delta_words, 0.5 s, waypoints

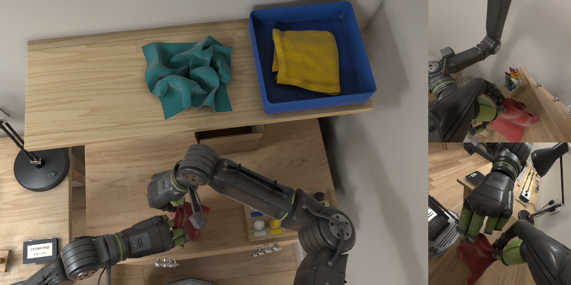R -87 904 145, 17 98 -7, -98 16 -15, 1, tips 15 35 126, 24 50 125, 6 53 125, -10 43 56, -22 42 51. L -81 902 77, 39 87 30, -88 45 -14, 4, tips 15 -41 125, 23 -66 125, 8 -54 128, -10 -43 56, -22 -42 51. Base. Camera 1044, 1 95 32, 100 -1 0

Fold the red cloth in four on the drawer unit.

R right 12 away 2 tipright 3 close 1t501515495i499495498m499496499r500500500l501500501 L right 12 tipaway 1 tipright 4 close 4t500491496m498509495r500500500l500500500 B499500500
